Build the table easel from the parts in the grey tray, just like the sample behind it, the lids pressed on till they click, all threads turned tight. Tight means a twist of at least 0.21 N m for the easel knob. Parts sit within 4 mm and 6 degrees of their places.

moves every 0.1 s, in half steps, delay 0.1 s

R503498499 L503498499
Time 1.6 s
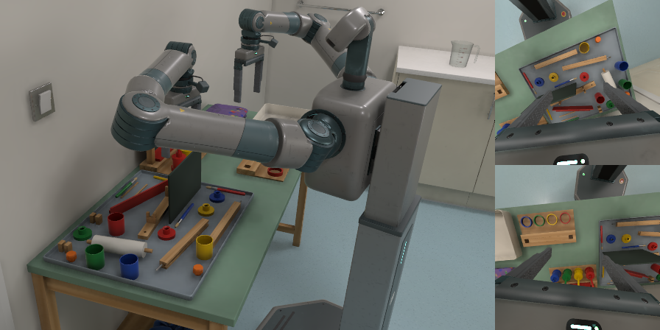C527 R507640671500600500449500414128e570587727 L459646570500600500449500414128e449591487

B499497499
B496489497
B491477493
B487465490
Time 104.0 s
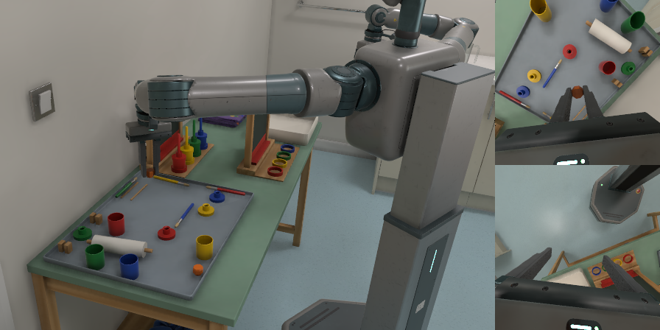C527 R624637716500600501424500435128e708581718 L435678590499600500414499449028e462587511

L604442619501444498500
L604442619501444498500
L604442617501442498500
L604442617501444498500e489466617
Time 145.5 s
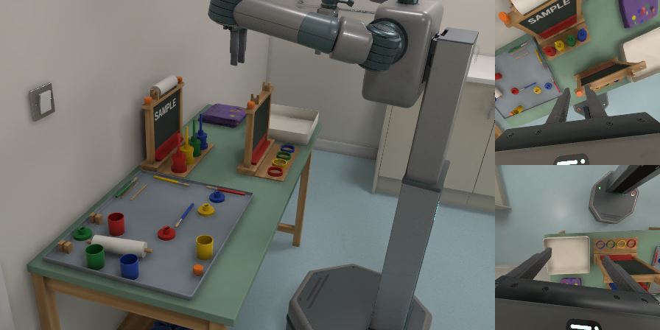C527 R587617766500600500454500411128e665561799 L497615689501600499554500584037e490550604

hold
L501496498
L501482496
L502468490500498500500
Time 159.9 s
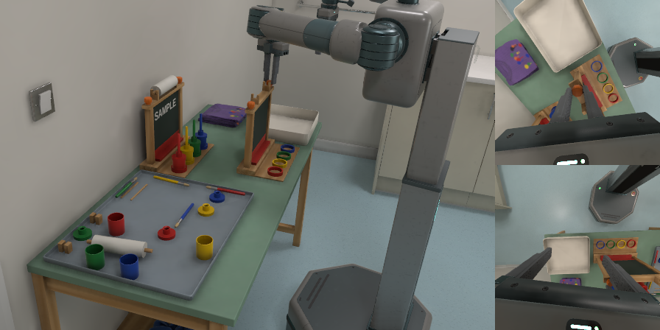C527 R587617766500600500454500411128e664561799 L531649746499600500577500437028e517571662

L501502496500588500500
L501502496500624500500e502508501
L501502496500636500500
L501502496500638500500
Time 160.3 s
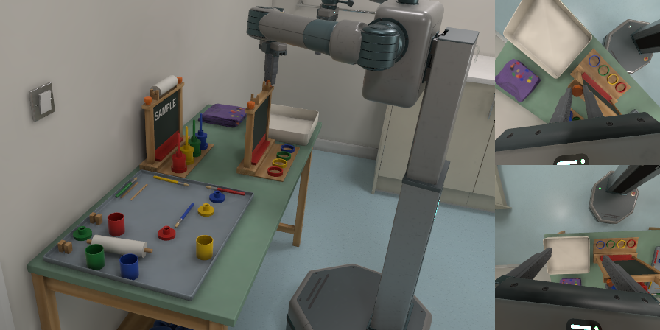C527 R587617766500600500454500411128e664561799 L531649746499600500548500412028e517572662

L501502496500638500500e502506501
L501504496500638500500
L501504498500640500500
L501504496500640500500e503508503
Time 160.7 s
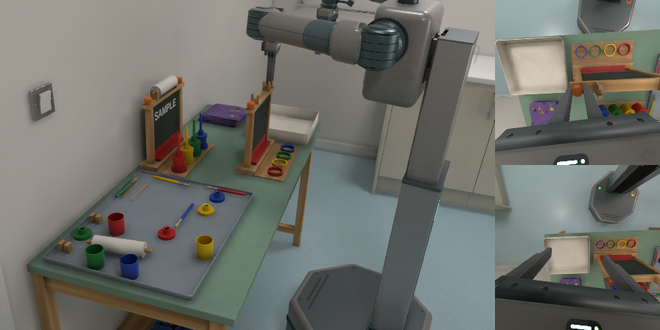C527 R587617766500600500454500411128e664561799 L531649746499600500470500405028e517572662

L501504496500638500500
L501504496500638500500
L501504496500638500500e504508506
L501504496500640500500
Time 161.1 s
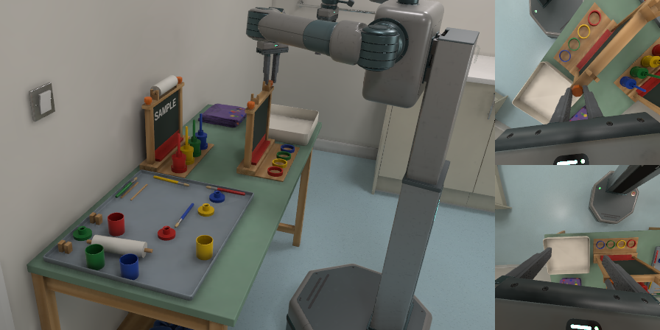C527 R587617766500600500454500411128e664561799 L531649746500600501411500455028e517573661

L501504496500640500500
L501502496500638500500e504506501
L501502496500638500500
L501502496500638500500
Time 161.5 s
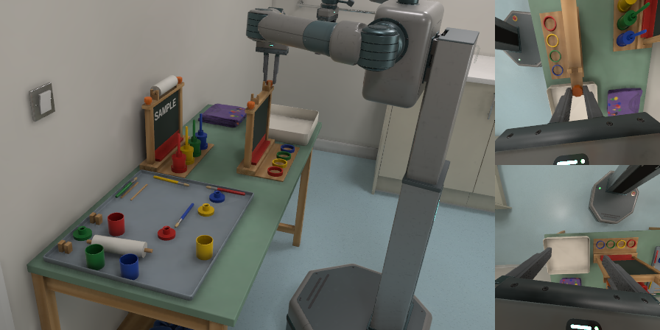C527 R587617766500600500454500411128e664561799 L531649746500600501406500534028e516573661

L501502496500638500500e506504506
L501502496500638500500
L501502496500638500500
L501502496500638500500
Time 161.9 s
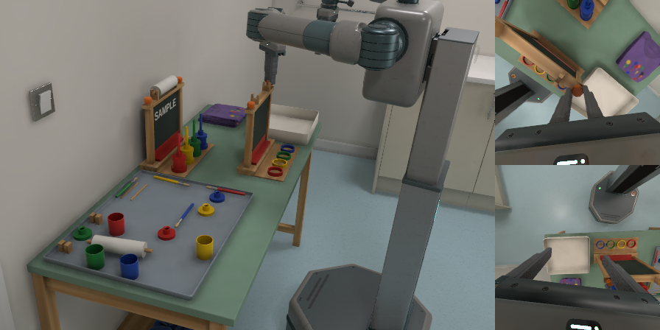C527 R587617766500600500454500411128e664561799 L531649746501600500459500591028e517573662

L501502496500638500500e506504506
Re500498500 L502500494500638500500
L502500494500640500500
L501500496500640500500
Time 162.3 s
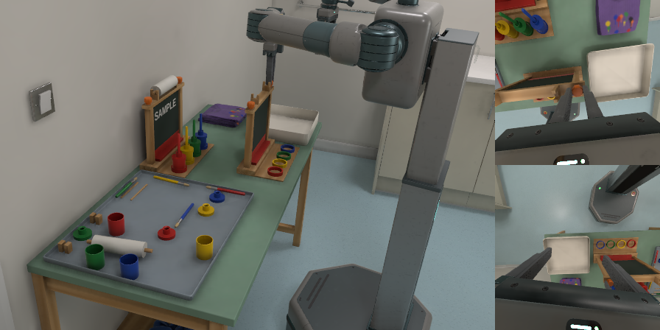C527 R587617766500600500454500411128e664562799 L531649746501600500537500593028e517573662

L501500496500638500500
L501500496500636500500e507504509
L501500496500630500500
L501500496500594500500
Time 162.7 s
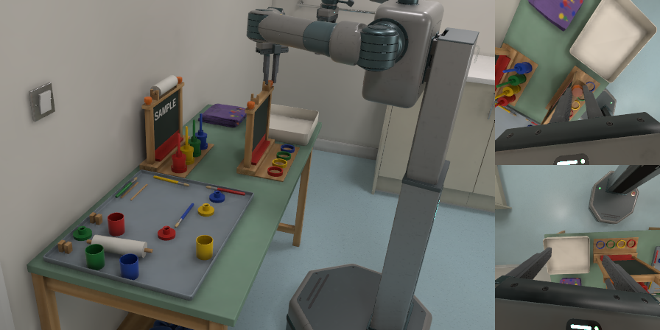C527 R587617766500600500454500411128e664561799 L531649746500600499593500537028e517574662

hold
hold
hold
hold
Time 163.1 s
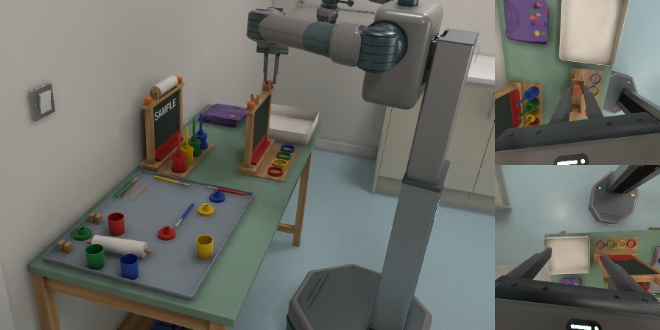C527 R587617766500600500454500411128e664562799 L531649746500600499600500497028e517574662

L501500496500500500513
hold
hold
hold
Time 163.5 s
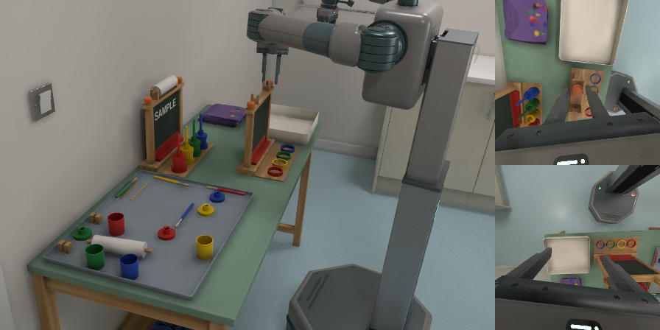C527 R587617766500600500454500411128e664562799 L531649746500600499600500496041e517574662

L501496496500492500500
L501496496500452500500
L499496496500406500500
L501498496500372500500e504500506
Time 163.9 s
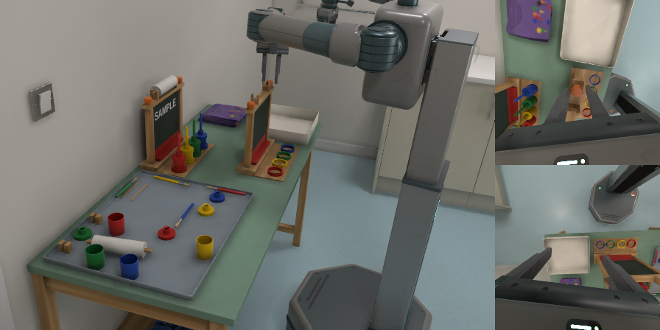C527 R587617766500600500454500411128e664562799 L531649746500600499600500510041e517574662

Re500500500 L501498496500360500500
L501498496500358500500
L501496496500356500500
L501498496500356500500
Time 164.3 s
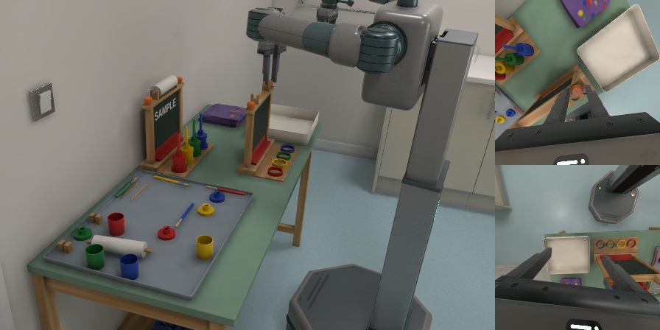C527 R587617766500600500454500411128e664562799 L531649746501600499562500579041e517573662

L501498496499356502500
L501498498499356502500e506500506
L501498498500356500500
L501498498500356500500
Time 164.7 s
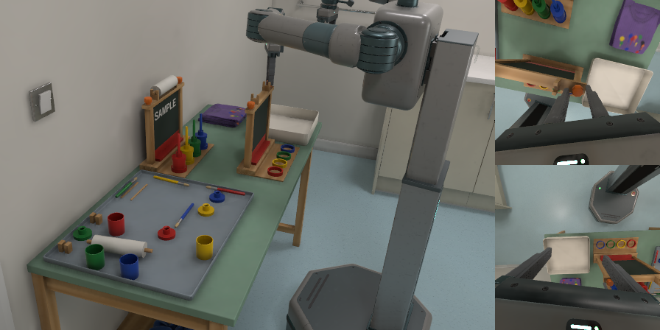C527 R587617766500600500454500411128e664562799 L531649746501600500482500598041e517574662

L501498496500356500500e505498504
Re497498501 L501498496500356500500
L501498496500356500500
L501500496500356500500e504496506
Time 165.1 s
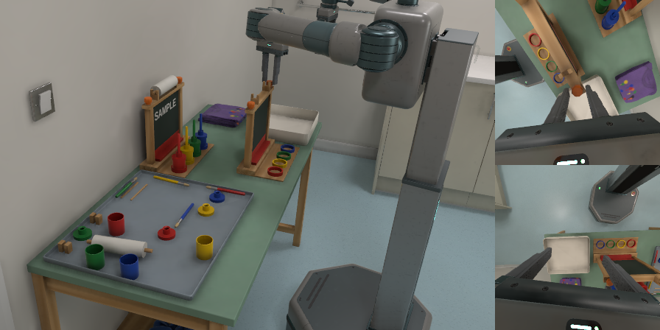C527 R587617766500600500454500411128e664561799 L531649746500600500414500552041e517573662

L501498496500356500500
L501496496500356500500
L501496496500356500500
L499498496500354500500e505498504
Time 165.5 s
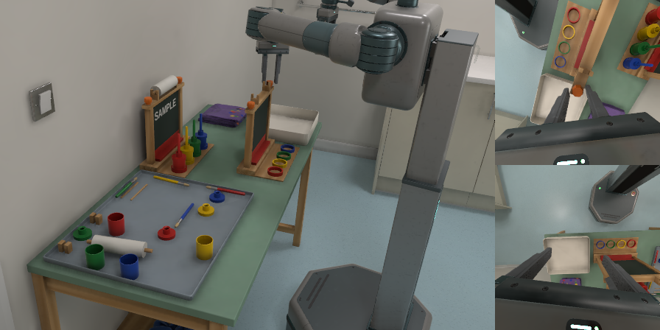C527 R587617766500600500454500411128e664563799 L531649746500600500404500470041e517572662

L501498496500354500500
L501498496500356500500
L501498496500356500500e504500506
L501498496500356500500
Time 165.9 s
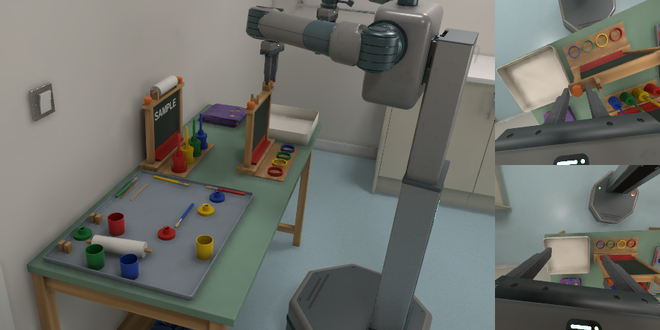C527 R587617766500600500454500411128e664562799 L531649746500600500459500409041e517571662

L501498498500356500500e506496506
L501498496502356501500
L501498496502364501500e507496505
L501498496500402500500
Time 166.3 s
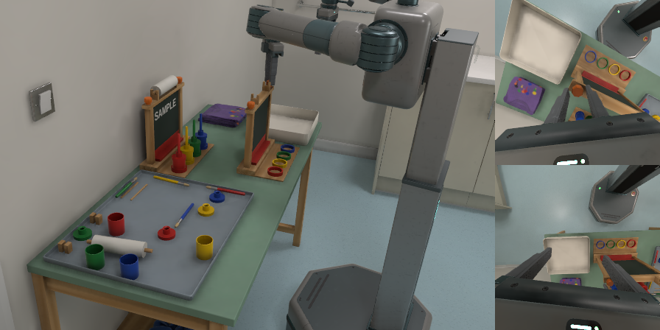C527 R587617766500600500454500411128e664562799 L531649746499600500541500409041e517571662

L501498496500448500460
hold
hold
hold
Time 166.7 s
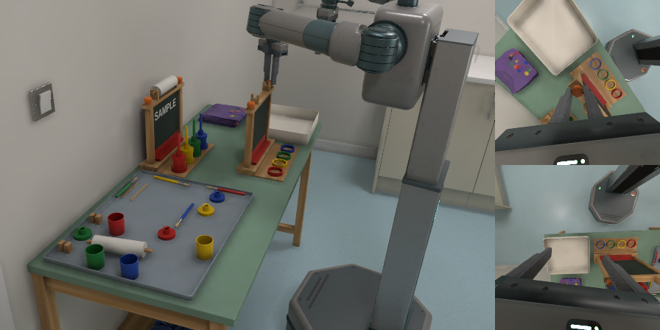C527 R587617766500600500454500411128e664562799 L532649746499600499568500427028e517570662

L499498497500508500500
L499498497500548500500
L501498498500592500500e505506504
L501498496502628501500
L501498496502640501500
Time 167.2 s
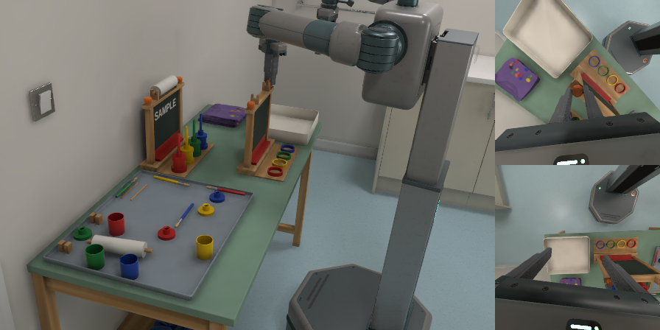C527 R587617766500600500454500411128e664562799 L531649746500600499551500414028e517571662

L501498496502644501500e499506502
L501498498500644500500
L501498498500644500500
L503498497500644500500e503506503
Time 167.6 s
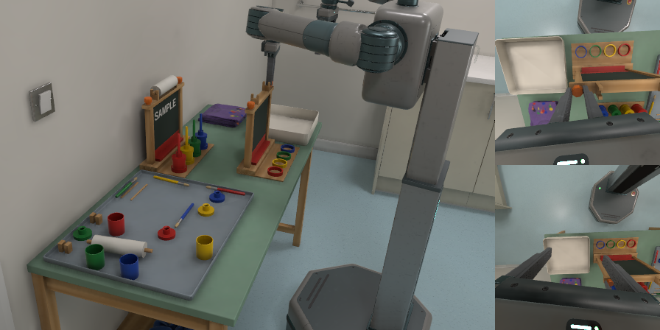C527 R587617766500600500454500411128e664562799 L531649746499600500471500404028e517571662

L503498497500644500500
L501498496501644498500
L501498496501644498500e502506505
L501498496501644498500
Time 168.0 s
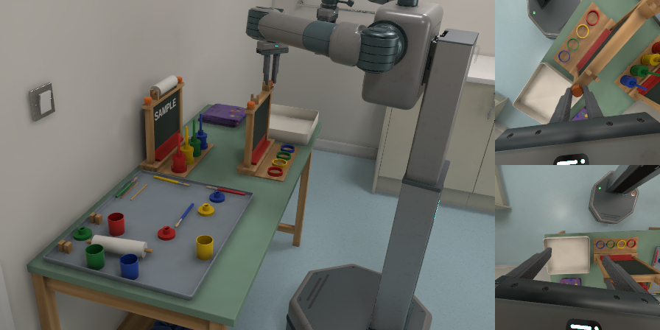C527 R587617766500600500454500411128e664562799 L531649746499600500409500458028e517572662

L503498497500644500500
L503498497500644500500e506506506
L503498497500644500500
L501498496500644500500
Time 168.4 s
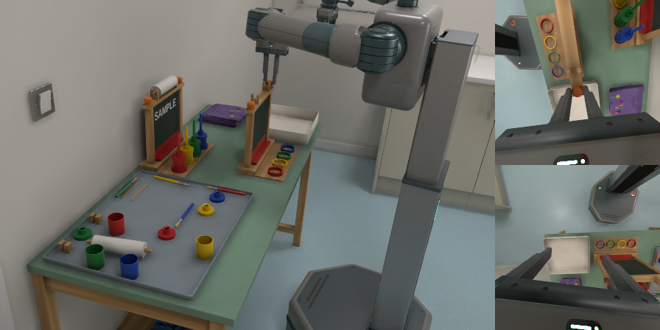C527 R587617766500600500454500411128e664563799 L531649746500600500408500540028e516573661

L502498494500644500500
L501498496500646500500e505506504
L501498496498646499500
L501498496498644499500
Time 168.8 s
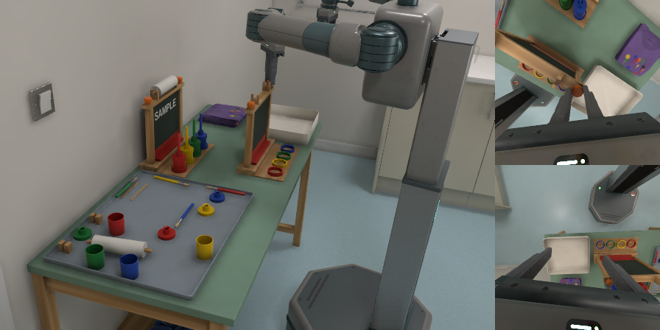C527 R587617766500600500454500411128e664562799 L531649746500600500469500595028e516574661

L501498496500644500500e507502509
L500498494500644500500
L499498496500644500500
L499498496500644500500e507504509
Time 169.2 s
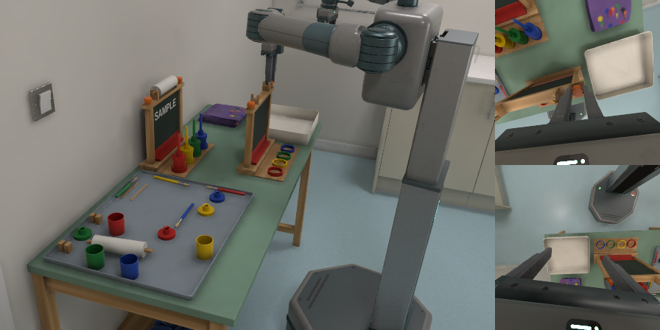C527 R587617766500600500454500411128e664563799 L531649746501600500551500586028e517574662

L501498496499644502500
L501498496499636502500
L501498496500598500500
L499498496500552500500
